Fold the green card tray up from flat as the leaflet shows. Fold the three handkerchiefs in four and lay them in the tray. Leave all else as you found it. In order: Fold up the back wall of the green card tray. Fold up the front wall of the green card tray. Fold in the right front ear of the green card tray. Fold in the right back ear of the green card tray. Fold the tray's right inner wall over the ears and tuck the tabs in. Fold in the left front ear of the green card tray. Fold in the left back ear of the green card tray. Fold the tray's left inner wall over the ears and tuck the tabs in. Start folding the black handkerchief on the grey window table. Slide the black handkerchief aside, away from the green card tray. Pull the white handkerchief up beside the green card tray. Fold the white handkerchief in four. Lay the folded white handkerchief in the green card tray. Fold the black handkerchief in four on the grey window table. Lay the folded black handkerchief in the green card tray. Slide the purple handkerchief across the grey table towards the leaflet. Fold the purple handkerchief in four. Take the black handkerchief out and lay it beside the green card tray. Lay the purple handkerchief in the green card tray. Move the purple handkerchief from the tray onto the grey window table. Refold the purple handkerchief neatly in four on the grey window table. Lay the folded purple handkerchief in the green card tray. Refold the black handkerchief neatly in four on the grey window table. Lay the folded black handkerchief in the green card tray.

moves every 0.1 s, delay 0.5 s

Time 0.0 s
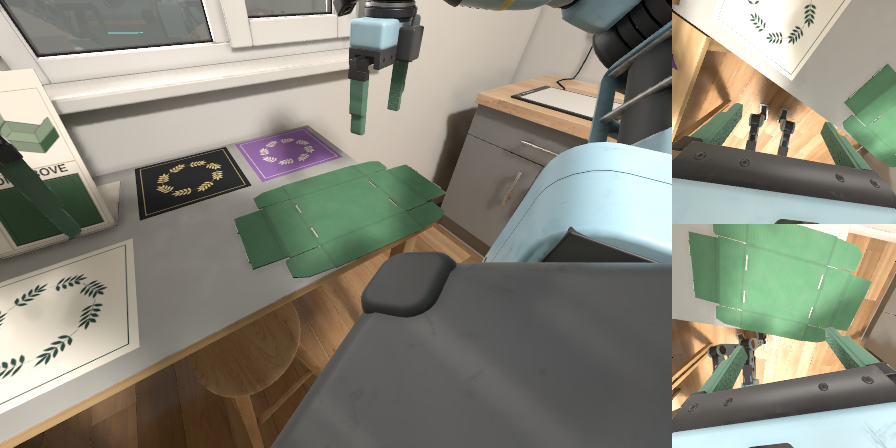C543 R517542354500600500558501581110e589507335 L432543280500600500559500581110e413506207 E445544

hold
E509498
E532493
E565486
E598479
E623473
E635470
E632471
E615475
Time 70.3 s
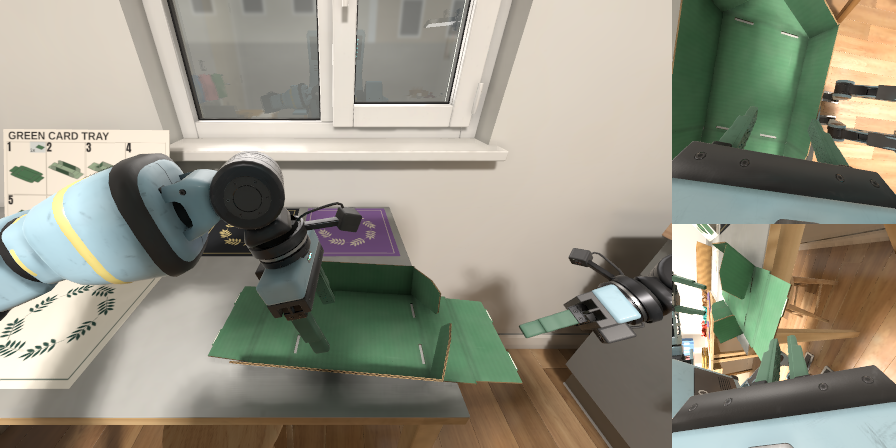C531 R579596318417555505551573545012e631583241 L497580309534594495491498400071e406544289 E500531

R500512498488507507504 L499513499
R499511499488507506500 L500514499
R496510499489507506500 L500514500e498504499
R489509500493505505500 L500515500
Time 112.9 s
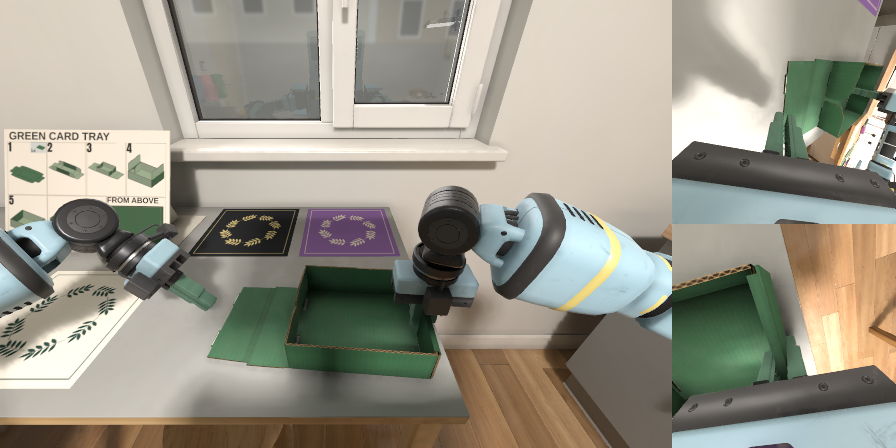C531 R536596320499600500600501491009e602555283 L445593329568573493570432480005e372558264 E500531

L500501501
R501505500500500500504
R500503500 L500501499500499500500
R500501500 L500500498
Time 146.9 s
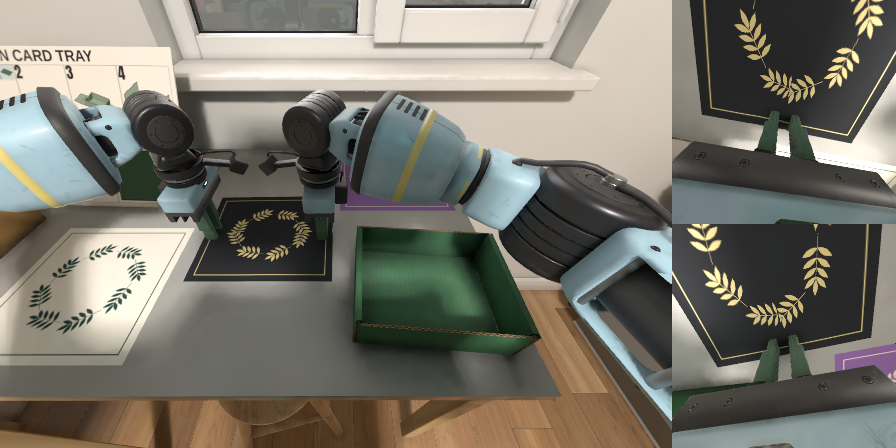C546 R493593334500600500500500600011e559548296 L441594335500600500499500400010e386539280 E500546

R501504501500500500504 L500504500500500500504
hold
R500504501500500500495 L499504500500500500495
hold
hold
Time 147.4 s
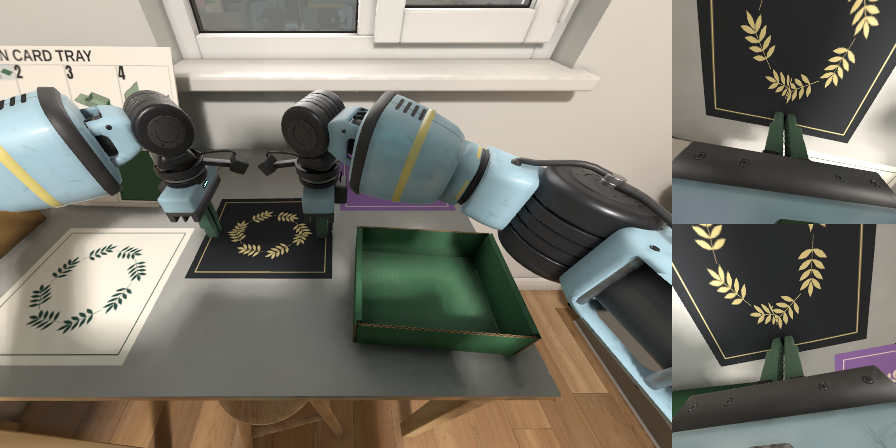C546 R493593334500600500500500600005e559548296 L442594335500600500500500400004e386539280 E500546

hold
hold
R501503501
hold
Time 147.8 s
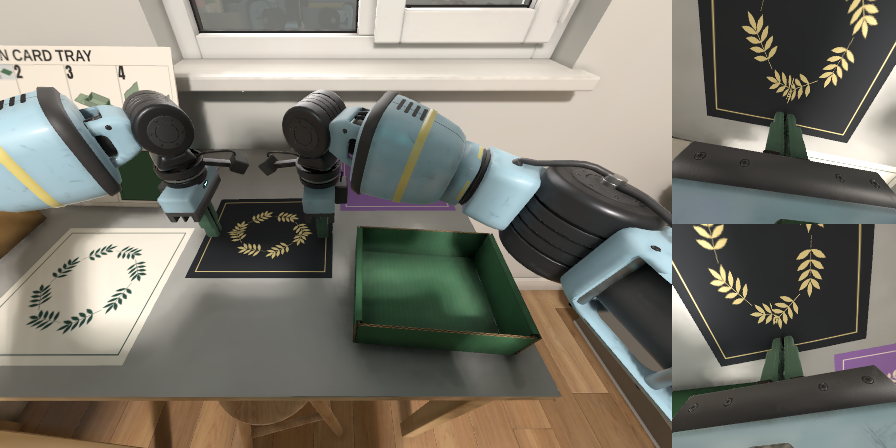C546 R493593334500600500500500600004e560548296 L442594335500600501500501400004e386539280 E500546

R500504501
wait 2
R500501501 L500501501
R500498501 L500498500
R500493501 L500493500
R500488500 L500488500
R500486499 L500486500
R500487500 L500487500
R500487500 L500487500
R500488500 L500488500
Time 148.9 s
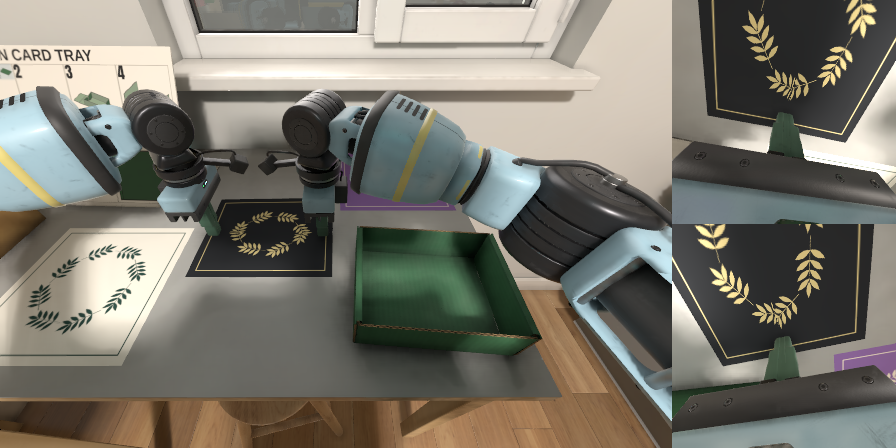C546 R493593334500600500500500600000e559547295 L442594335500600500500500400000e386539280 E500546

R500490500 L500490500
R500493500 L500493500
hold
R500499500 L500499500
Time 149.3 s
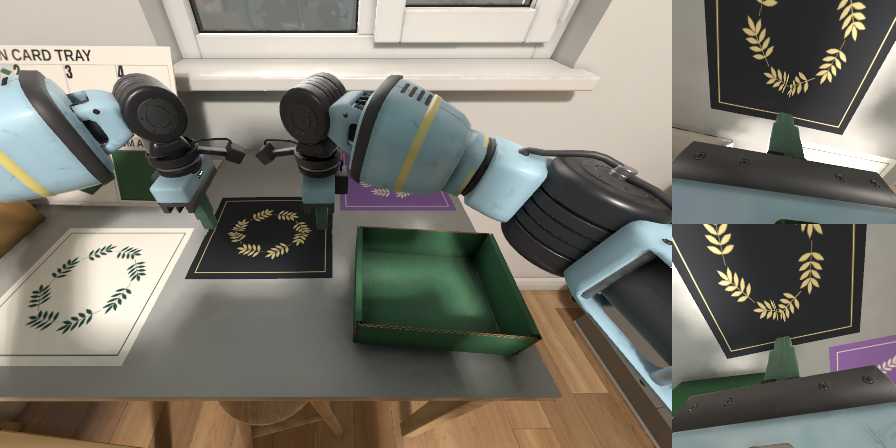C546 R493588334500600500500500600000e559545296 L441589335500600500500500400000e386537280 E500546

hold
hold
hold
hold
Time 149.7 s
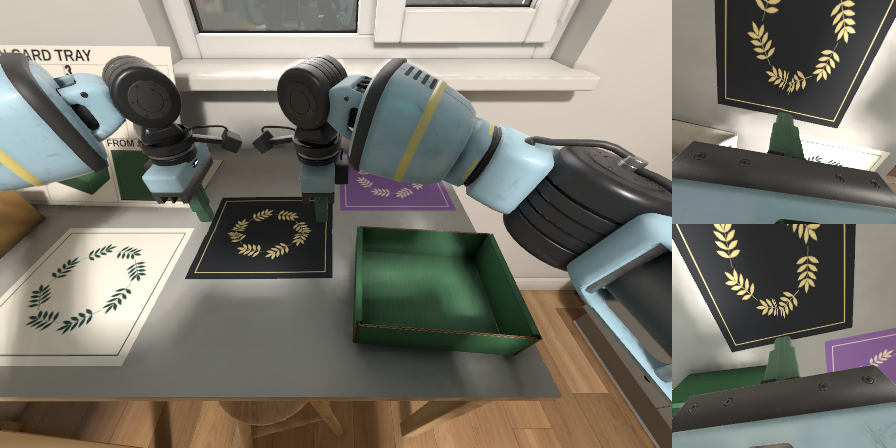C546 R493583334500600500500500600000e559543296 L441584335500600500500500400000e387535280 E500546

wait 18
R500510500500500500510 L500510501500500500510
R500519500500500500516 L500519501500500500516
R501523501 L500524501e500508501
R501521501 L500521501e500505500
R500513500 L500513500
R500504500
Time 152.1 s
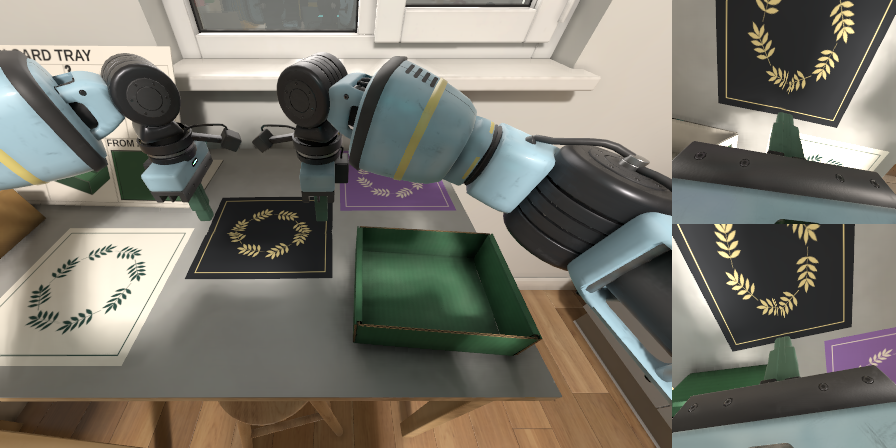C546 R493583334500600500500500600000e559542296 L441584335500600500500500400000e387535280 E500546

hold
L500500500
hold
R500501500 L500501500
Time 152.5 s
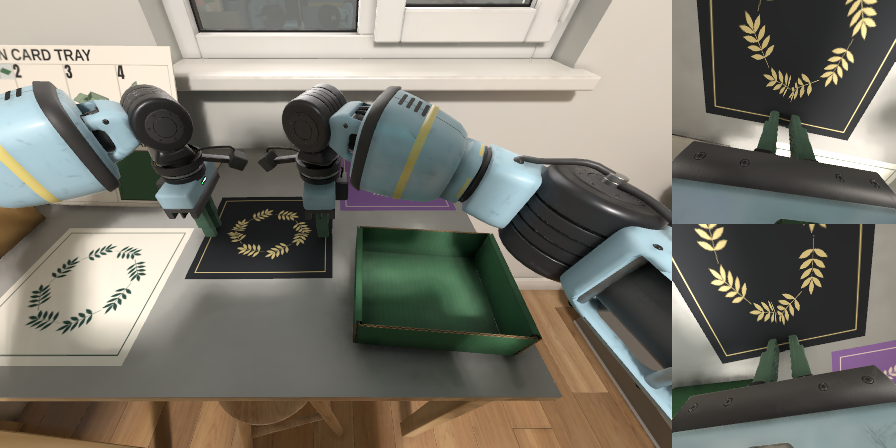C546 R493592334500600500500500600016e559548295 L441594335500600500500500400016e387539280 E500546

R500502500 L500502500
R500503500 L500503500
R500503500 L500503500
hold
R500503500
hold
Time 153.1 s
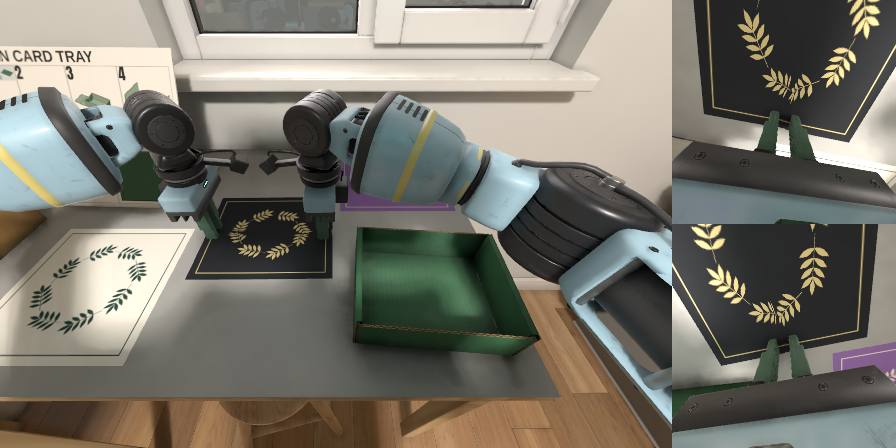C546 R493593334500600500500500600016e559548295 L442594335500600500500500400016e386539280 E500546

R500503500500500500507 L500503500499500500507
hold
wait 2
R500503499500500499507 L500503500500500500507
hold
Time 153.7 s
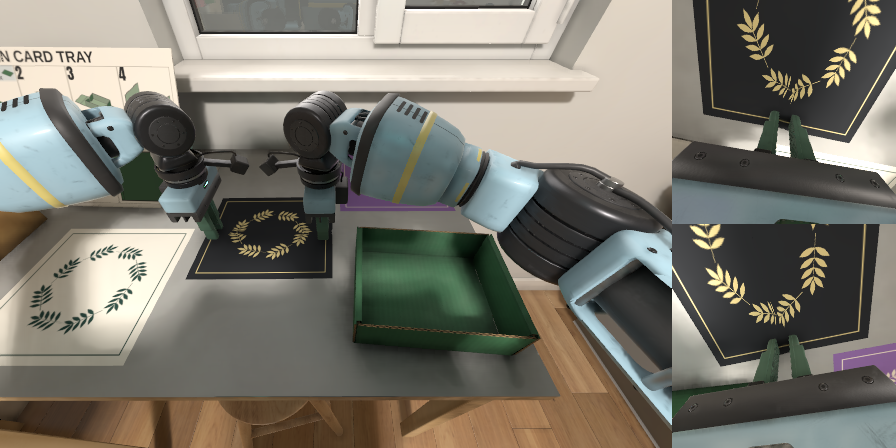C546 R493594334500600500500500600016e559549296 L442595335500600500500500400016e386540280 E500546

R500503500500500500507 L500503500500500500506
hold
R500502500500500500506 L500503500500500500507
hold
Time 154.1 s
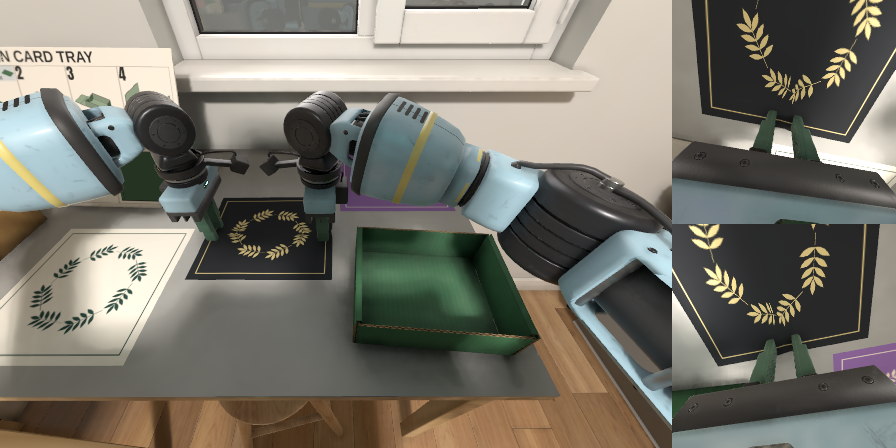C546 R493594335499600500500500600023e560549296 L442595335500600500500500400023e387540281 E500546

R500503500500500499507 L499503499500500500507
hold
R500503500500500500507 L500503500500500500507
L500503500
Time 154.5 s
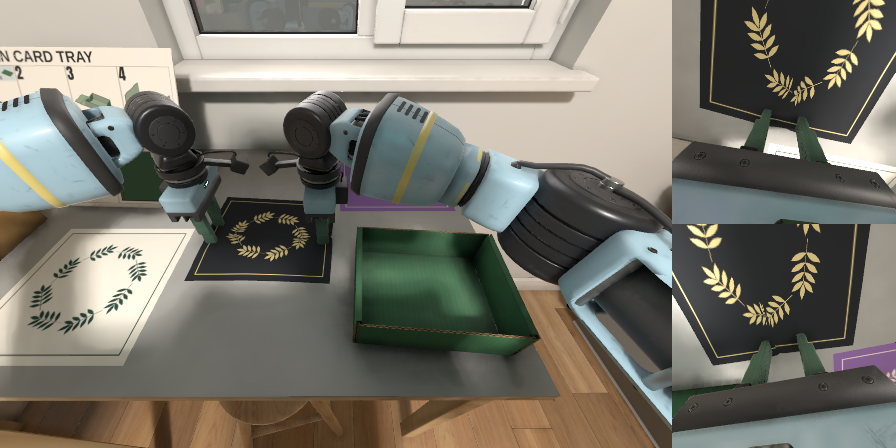C546 R493593334500600500500500600036e560549296 L442595335500600500500500400035e387540280 E500546

hold
R500502499
hold
hold
